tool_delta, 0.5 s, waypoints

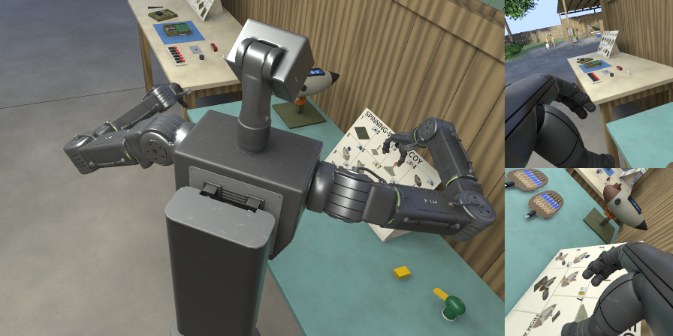R 519 798 971, 1 100 2, -40 -2 92, 53, tips 13 6 105, 20 72 106, 5 72 105, -8 34 55, -18 33 50. L -190 801 1232, 40 79 46, 41 30 -86, 50, tips 12 -7 104, 20 -70 105, 6 -70 105, -8 -34 55, -18 -33 50. Base. Camera 1888, 5 67 74, 100 -8 0

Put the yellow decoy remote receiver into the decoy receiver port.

R501502500500500500500t500500500i500500500m500501500l500500500 L499499501500500500499t500500500i500500500r500500500l500500500 B488488500
